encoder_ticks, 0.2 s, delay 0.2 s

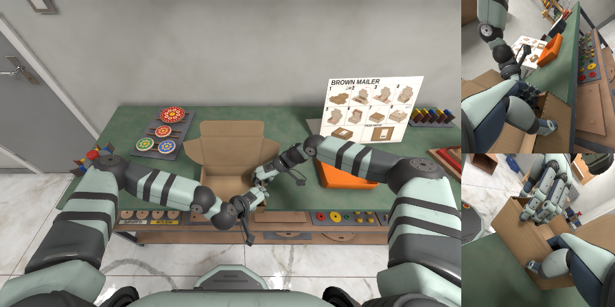R joints 84 41 73 86 41 -30 -135, 467 -119 833, -2 9 -100, -13 99 9, 4, tips 15 30 104, 20 48 105, 3 46 103, -10 46 101. L joints 78 19 71 123 20 58 -74, 373 -94 870, 21 -20 -96, -66 69 -29, 54, tips 13 -6 105, 19 -79 105, 2 -68 105, -11 -72 103. Torso joints 745. Base. Head 0 52. Camera 127 -1 1472, 61 0 -79, 0 -100 0
3006,2509,2877,3025,2514,1712,509,4,15,30,104,20,48,105,3,46,103,-10,46,101,2931,2268,2856,3443,2278,2708,1208,54,13,-6,105,19,-79,105,2,-68,105,-11,-72,103,745,0,0,2048,2049,2641

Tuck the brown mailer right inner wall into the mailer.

2993,2498,2868,3003,2503,1706,499,0,14,39,101,17,43,103,4,43,101,-10,48,102,2925,2266,2846,3421,2277,2694,1203,39,13,-7,104,14,-58,104,5,-80,106,-11,-72,103,744,0,0,2048,2049,2639
